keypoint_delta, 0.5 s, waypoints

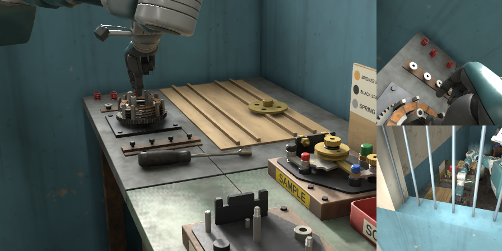R -139 334 1267, -1 99 11, -31 -11 94, 19, tips 15 23 124, 15 71 125, 7 44 74, -10 41 66, -21 39 59. Base. Camera 411, -1 33 94, 100 3 0

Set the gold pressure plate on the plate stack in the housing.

R582470504497499502500501493t500500500i500499500m500500499r500500500l500500501 B500500500
